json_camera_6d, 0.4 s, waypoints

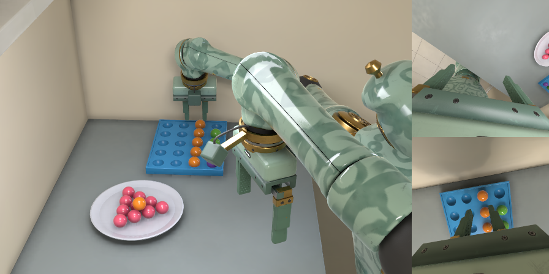R -27 -59 1484, 1 68 73, 100 0 -2, 36. L 82 108 821, 2 84 53, -36 -49 79, 110. Base. Camera 813, -1 -85 -53
{"right": {"position": [-0.027, -0.059, 1.484], "rotation": [0.010, -0.734, 0.679, 1.000, 0.000, -0.016], "gripper": 0.036}, "left": {"position": [0.082, 0.108, 0.821], "rotation": [-0.934, 0.204, -0.295, -0.358, -0.494, 0.792], "gripper": 0.110}, "base": [0.000, 0.000, 0.000]}

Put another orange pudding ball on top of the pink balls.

{"right": {"position": [-0.016, -0.071, 1.515], "rotation": [0.074, -0.741, 0.667, 0.997, 0.034, -0.073], "gripper": 0.036}, "left": {"position": [0.082, 0.108, 0.821], "rotation": [-0.934, 0.203, -0.295, -0.358, -0.494, 0.792], "gripper": 0.110}, "base": [0.000, 0.000, 0.000]}
